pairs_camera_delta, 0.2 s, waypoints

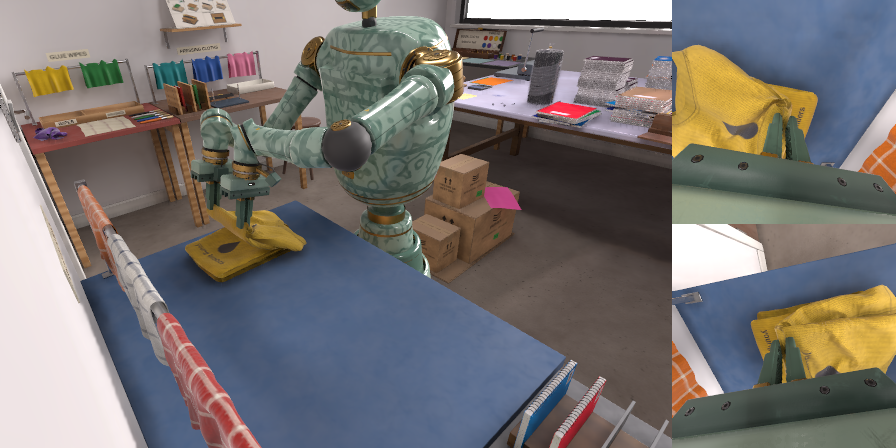R -334 -53 1090, -14 93 34, 72 -14 68, 7. L -230 -3 995, -14 93 34, -71 15 -69, 7. Base. Camera 1376, -4 -87 -50

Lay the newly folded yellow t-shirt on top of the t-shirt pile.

R: position x=-7 y=+13 z=-1 rotation rx=+1.4 ry=+0.4 rz=-0.8 grip=+1 | L: position x=-8 y=+13 z=-2 rotation rx=+1.4 ry=+0.8 rz=-0.5 grip=-2
